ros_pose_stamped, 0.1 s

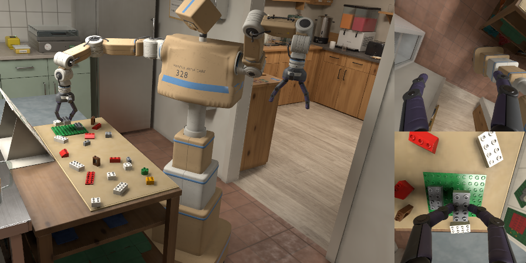R 340 -595 81, 0 0 -100, 82 -58 0, 24, tips 0 -19 145, 0 21 147. L 300 500 383, 0 0 -100, 0 -100 0, 126, tips 0 75 146, 0 -74 147. Base. Camera 1815 644 831, -87 -30 -38, -36 93 9
right_pose: {position: {x: 0.3404, y: -0.5948, z: 0.0811}, orientation: {x: 0.888, y: 0.461, z: -0.002, w: 0.000}}
right_gripper: {position: 0.0243}
right_thumb: {thumb_x: 0.0000, thumb_y: -0.0194, thumb_z: 0.1453}
right_index: {index_x: 0.0000, index_y: 0.0215, index_z: 0.1467}
left_pose: {position: {x: 0.3003, y: 0.5000, z: 0.3831}, orientation: {x: 1.000, y: 0.000, z: -0.001, w: 0.000}}
left_gripper: {position: 0.1261}
left_thumb: {thumb_x: 0.0000, thumb_y: 0.0745, thumb_z: 0.1460}
left_index: {index_x: 0.0000, index_y: -0.0741, index_z: 0.1465}
base: {forward: 0.0000, left: 0.0000, turn_left: 0.000}

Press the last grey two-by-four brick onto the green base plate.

right_pose: {position: {x: 0.3397, y: -0.5944, z: 0.0772}, orientation: {x: 0.888, y: 0.460, z: 0.000, w: 0.004}}
right_gripper: {position: 0.0093}
right_thumb: {thumb_x: 0.0000, thumb_y: 0.0106, thumb_z: 0.1293}
right_index: {index_x: 0.0000, index_y: -0.0255, index_z: 0.1167}
left_pose: {position: {x: 0.2999, y: 0.4992, z: 0.3837}, orientation: {x: 1.000, y: 0.000, z: -0.001, w: -0.001}}
base: {forward: -0.0001, left: -0.0001, turn_left: 0.000}
